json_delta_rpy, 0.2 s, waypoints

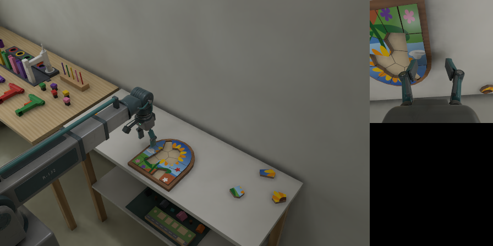R 695 24 55, 1 0 -100, 7 100 0, 64. Base. Camera -45 -809 1116, 57 48 -66, 63 -78 -2

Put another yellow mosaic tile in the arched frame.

{"arm": {"position": {"x": -5.9, "y": 189.3, "z": 8.4}, "rotation": {"roll": 0.1, "pitch": 0.0, "yaw": -10.1}, "grip": 0.70}, "base": {"forward": 0.0, "left": 0.7, "turn_left": 0.0}}
